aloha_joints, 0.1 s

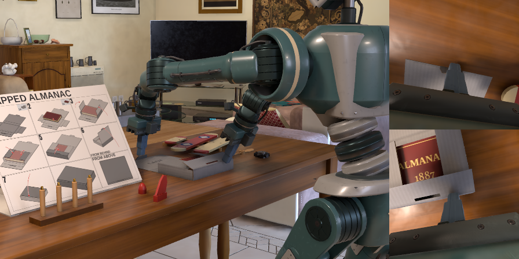R joints 90 -14 -112 99 -123 73 -76, 341 162 42, 45 16 -88, 34 -94 0, 0. L joints 82 35 -99 56 85 -68 44, 623 317 23, 16 6 -98, 35 -94 0, 0. Torso joints 366. Base. Camera -1148 1112 445, 86 -48 -18, -49 -87 0
[1.438, 0.615, -1.732, 0.983, 1.486, -1.185, 0.769, 0.00, 1.578, -0.253, -1.948, 1.732, -2.142, 1.276, -1.323, 0.00, 0.366, 0.000, 0.000, 0.000]

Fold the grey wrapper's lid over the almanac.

[1.431, 0.629, -1.735, 1.016, 1.481, -1.183, 0.789, 0.00, 1.563, -0.256, -1.960, 1.708, -2.138, 1.260, -1.338, 0.01, 0.365, 0.000, 0.000, 0.000]
